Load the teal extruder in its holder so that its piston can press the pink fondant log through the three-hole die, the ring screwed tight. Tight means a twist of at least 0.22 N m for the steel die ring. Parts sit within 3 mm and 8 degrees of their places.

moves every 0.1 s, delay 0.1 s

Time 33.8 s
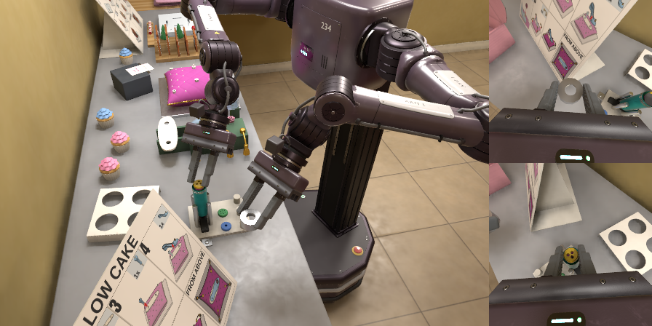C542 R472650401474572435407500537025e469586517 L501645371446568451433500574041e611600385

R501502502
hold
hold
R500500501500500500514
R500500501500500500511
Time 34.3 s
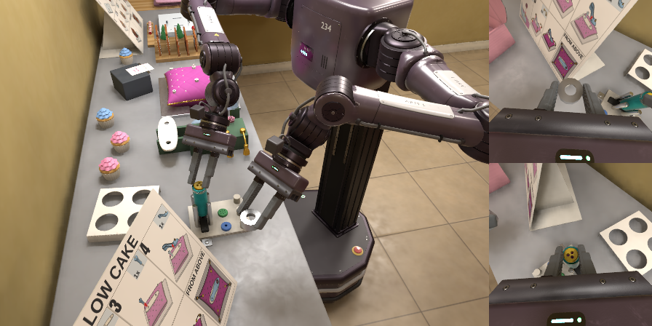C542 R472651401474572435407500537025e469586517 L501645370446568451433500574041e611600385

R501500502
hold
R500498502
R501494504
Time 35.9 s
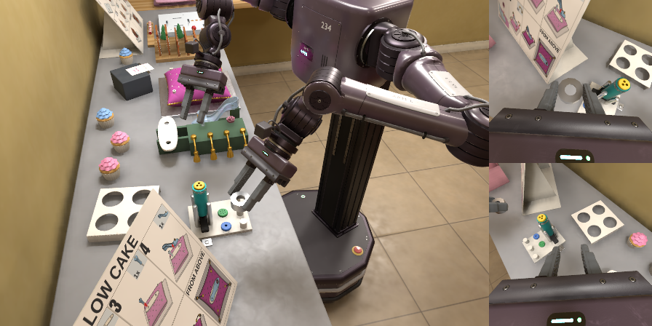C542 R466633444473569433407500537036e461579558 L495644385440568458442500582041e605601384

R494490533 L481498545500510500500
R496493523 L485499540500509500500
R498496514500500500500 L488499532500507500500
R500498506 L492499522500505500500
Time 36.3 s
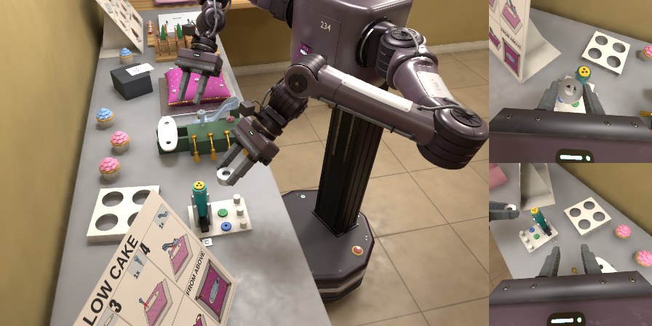C542 R463629456473568432407500537036e463581575 L487644403435568466454500589041e593602383

L495499513500503500500
L499499506
L501499502
hold
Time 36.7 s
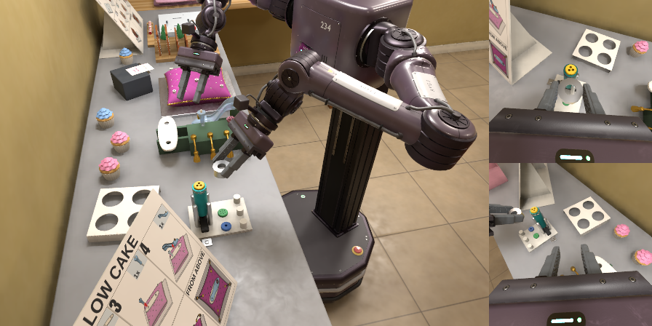C542 R463629457473568432407500537036e464581577 L485644408434568469458500591041e588602383

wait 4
L501499500
hold
hold
hold
L496499498
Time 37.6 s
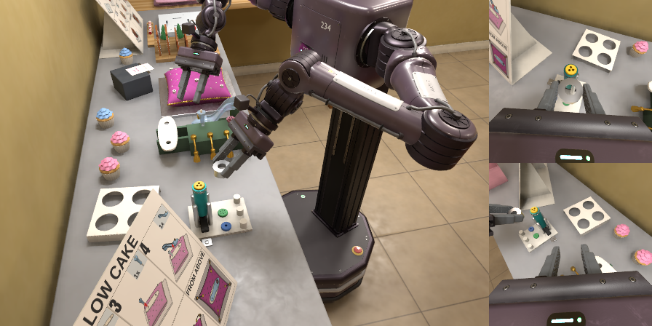C542 R463629457473568432407500537036e464581576 L485644408434568469458500591041e588602383

L489499495
L483500493
L480500492e489500500
L480501492e490499500
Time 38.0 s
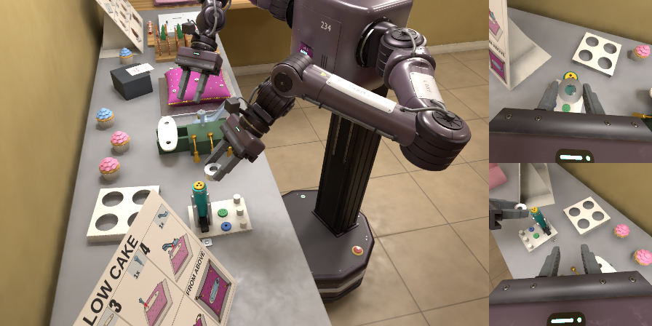C542 R463629457473568432407500537036e464581576 L479644405434569469458500591041e585603383

L483502493e491501500
L489505495
L494506498
L497505499500500501500
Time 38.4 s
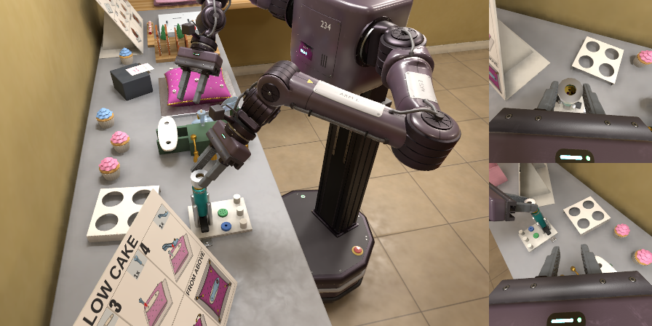C542 R463629457473568432407500537036e464581577 L472646402434568469458500591041e581603384

L500505500
L501503501
L501503501
L501505501
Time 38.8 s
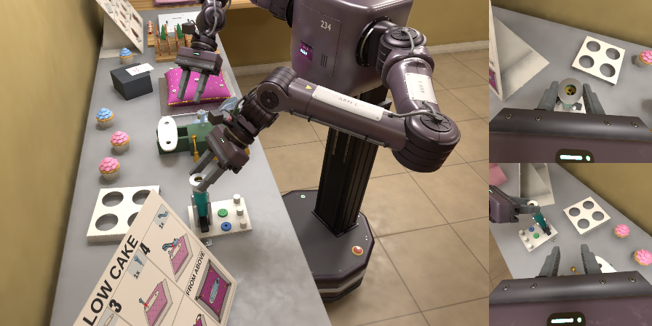C542 R463629457473568432407500537036e464581577 L472649402434568469458500591041e582604384

L501506501
hold
hold
hold
L501500501500500500517
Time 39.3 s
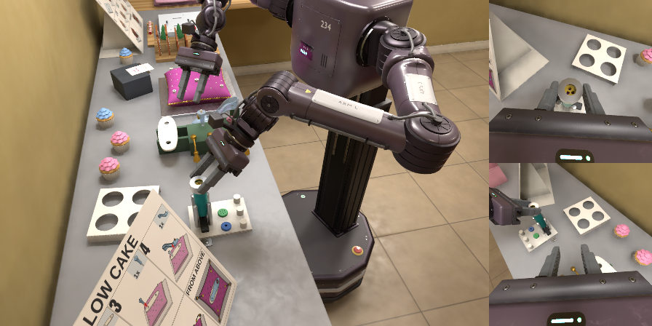C542 R463629457473568432407500537036e464581577 L472651402434568469458500591041e582605384

hold
hold
hold
hold
hold
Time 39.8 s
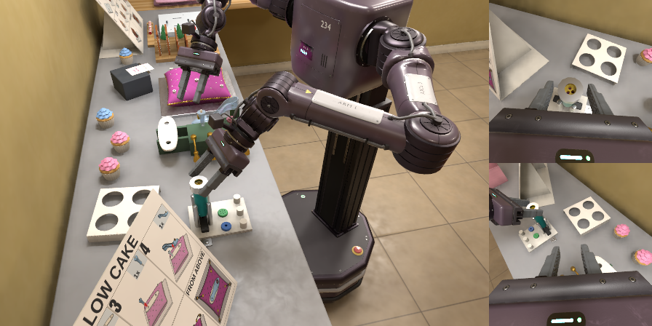C542 R463629457473568432407500537036e464581577 L472651402434568469458500591058e582605384

L501498500500498500500
L501498500501493499500
L500500499504484496500e466494506
L500501499507474494500e448477512
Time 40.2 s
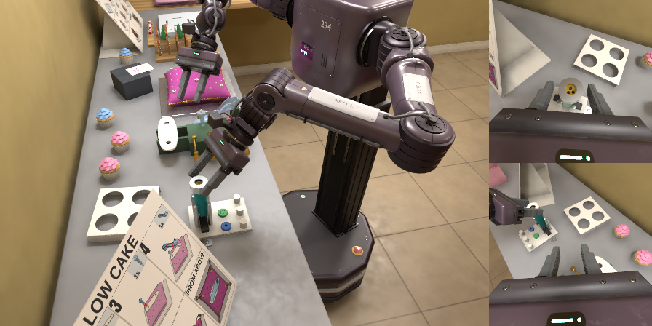C542 R463629457473568432407500537036e464581577 L472651401437570465451499587058e580605384

L500500500508469493500e442451521
L502498500507469493500e450436528
L504497498506470494500e459440533
L505498498508469495500e465452536
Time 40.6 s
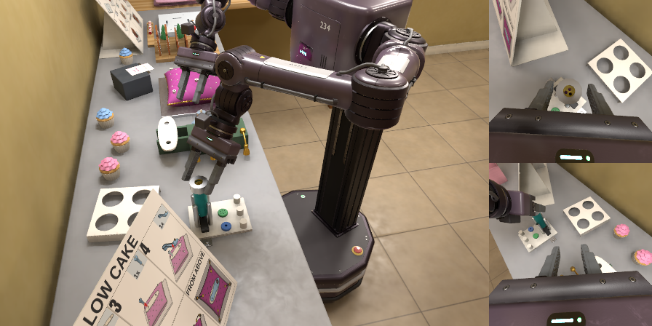C542 R462629457473568432407500537036e464581576 L472651401463579452418497557058e558587392

L505499498511463496500e465461542
L505499499513456496500e466472545
L504499502514454498500e471483541
L503500504515454501500e477490535
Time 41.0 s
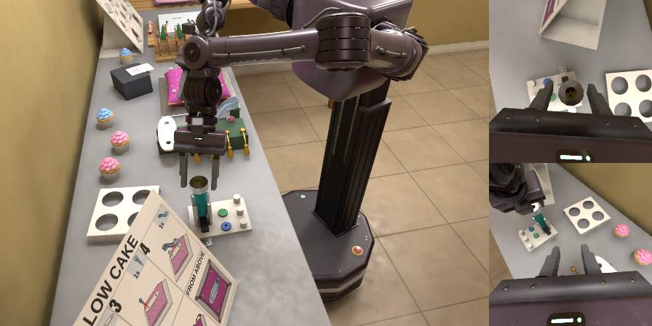C542 R462629457473568432407500537036e464581576 L473651400497589455400497500058e544569409

L504500504514453504500e484494527
L504499503513453507500e490497516
L503499503512454509500e497501502
L502500503510454510500e503506490
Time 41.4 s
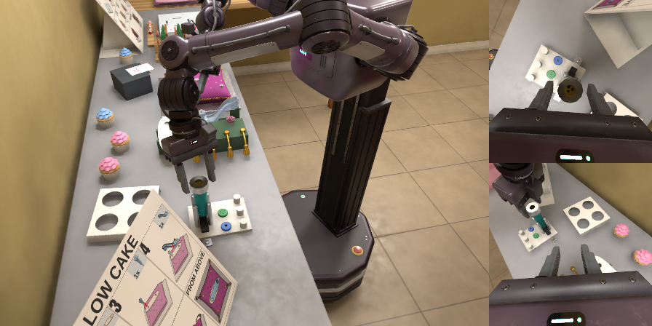C542 R462629457473568432407500537036e464581577 L474651402514597479425496434058e537564420

L501501502508453511500e509505483
L501501501506452511500
L501500501504452509500
L502500501502452507500e511505485
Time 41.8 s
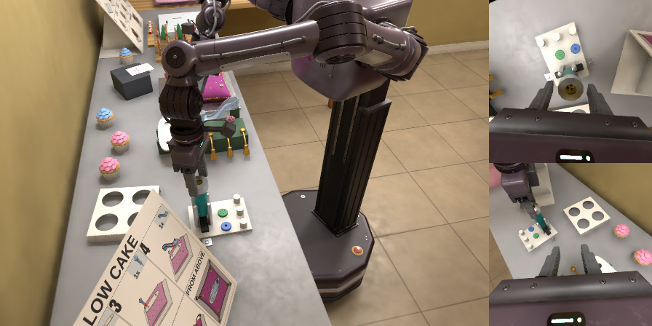C542 R462629457473568432407500537036e464581577 L473651402506600497488498401058e542566412

L501501501501452505500
L501500501501452503500e502506494
L501501500500456501500e498503500
L501501501500463500500
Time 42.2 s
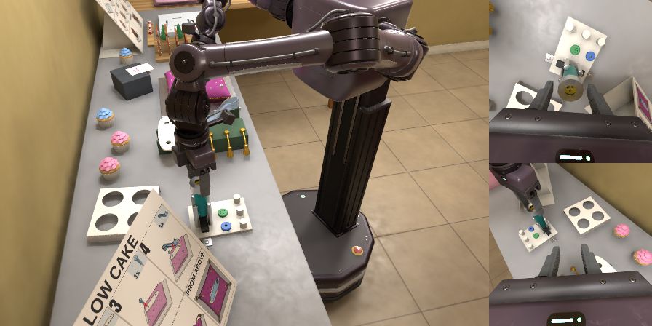C542 R463629457473568432407500537036e464581577 L473652402500600500557500418058e547568406

L501500501500474500500
L502500500500485500500
L502499500500493500500
hold
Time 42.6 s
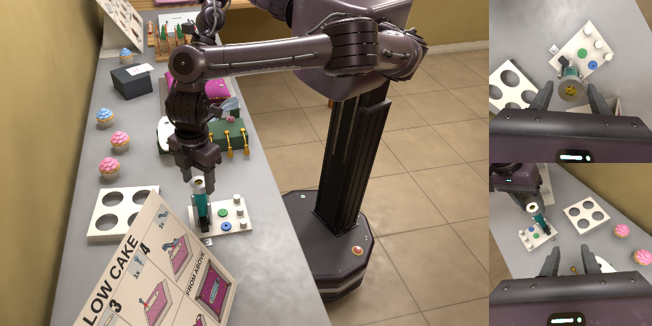C542 R462629457473568432407500537036e464581577 L473652403500600500581500442058e547570406

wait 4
L502500500
hold
hold
L502499500500500500474
hold
hold
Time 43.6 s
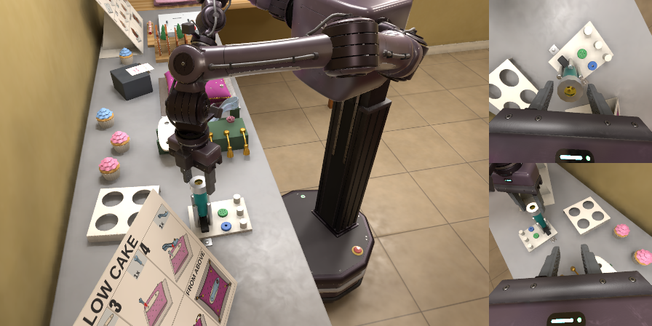C542 R462629457473568432407500537036e464581577 L473652402501600500582500442058e547570405

hold
hold
hold
hold
L501500501500509501500
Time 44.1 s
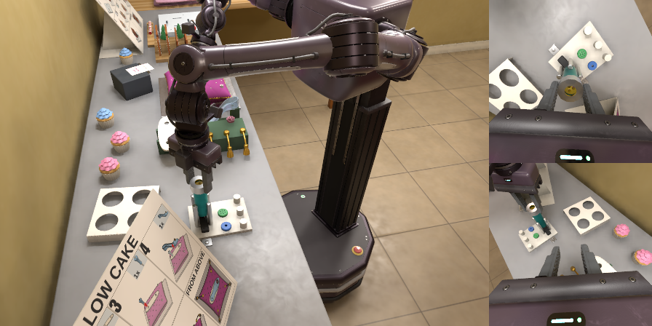C542 R462629457473568432407500537036e464581577 L473652402501600500582500442041e547570405

L501500501500522501500e498495504
L501501500500535500500
L501501500500546500500
L501501500500552501500e499491507
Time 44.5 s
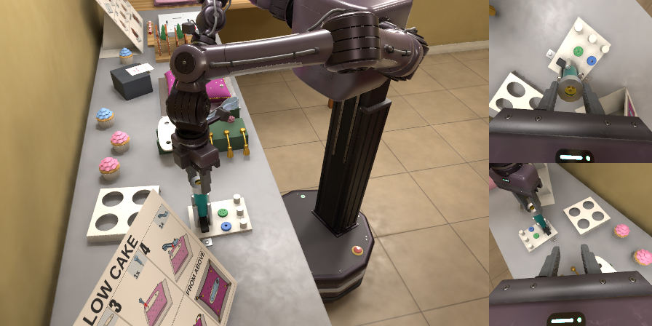C542 R463629457473568432407500537036e464581577 L473652402501600500560500420041e547567407

L502501500501554501500
L502501501501554500500e498497504
L501501501500553500500
L501501501501553500500e497502502
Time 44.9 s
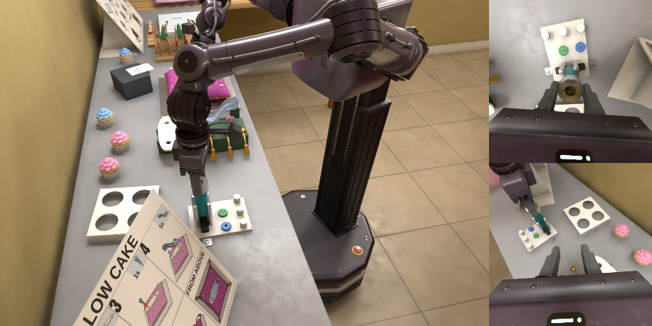C542 R462629457473568432407500537036e464581577 L473652402500600500484500401041e547564409

L502501501501553500500e497505499
L502501501501554500500e497505499
L502501500501554500500e497504500
L502501500501553499500e496502503
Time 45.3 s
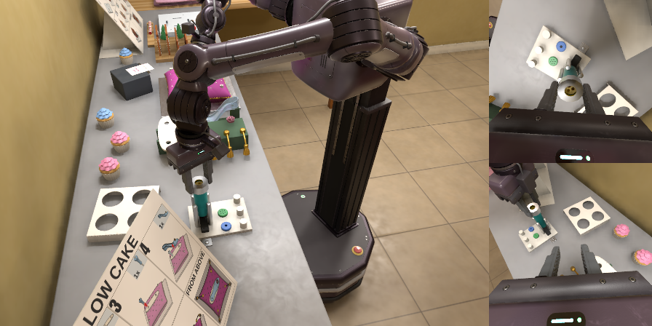C542 R462629457473568432407500537036e464581577 L473652402500600499417500444041e547563409

L502501501500553499500e496503502
L502501501500553500500e497504500
L502501500500553500500e497502501
L502501500500554499500e496503502
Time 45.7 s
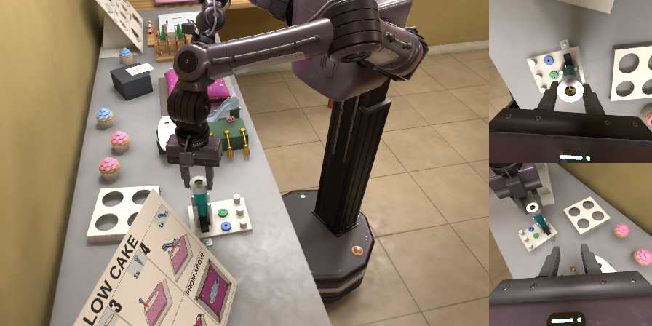C542 R462629457473568432407500537036e464581577 L473652402500600500402500521041e548564409

L502501500500554499500e496503502
L502501500500553499500e496503502
L502501500499553500500e496502502
L502501500499553500500e496503501
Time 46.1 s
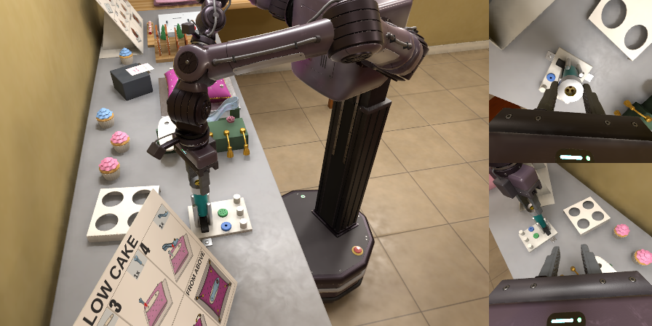C542 R462629457473568432407500537036e464581577 L473652402500600500449500586041e547564409

L502501500499553499500e496504501
L502501500499554499500
L502501500500554500500e496501503
L502501500499554500500e497504500
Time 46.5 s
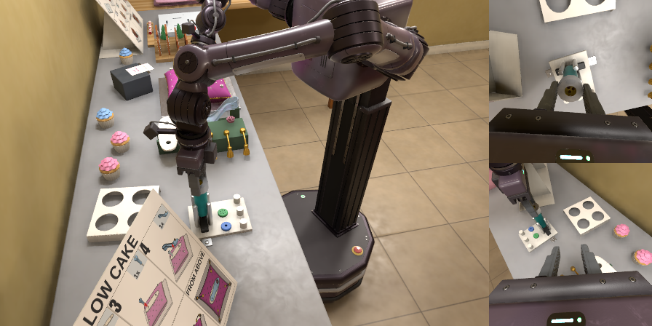C542 R462629457473568432407500537036e464581577 L473652403500600500527500596041e547563409

L502501500499553500500e496504501
L502501500500547500500e496504501
L502501500500539500515
L502501500499526500509
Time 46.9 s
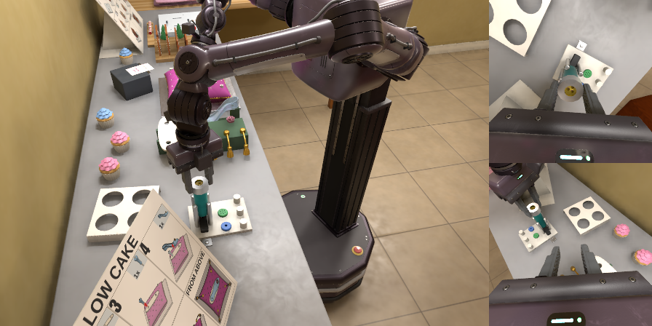C542 R463629457473568432407500537036e464581577 L473653402499600501587500549041e548564408

L502501500499513500500
hold
hold
L501500500500500500500
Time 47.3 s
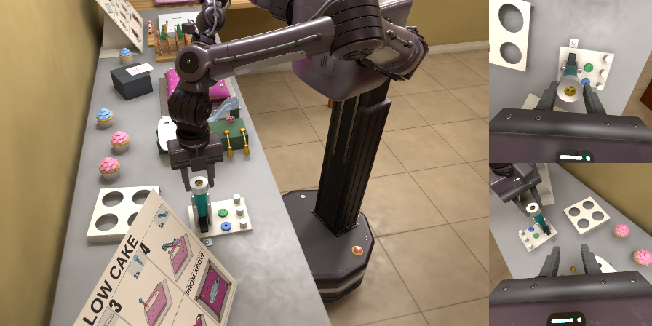C542 R462629457473568432407500537036e464581577 L473653402500600500597500525050e548563409

hold
hold
hold
L501499501500498500500
L501499501500487500500
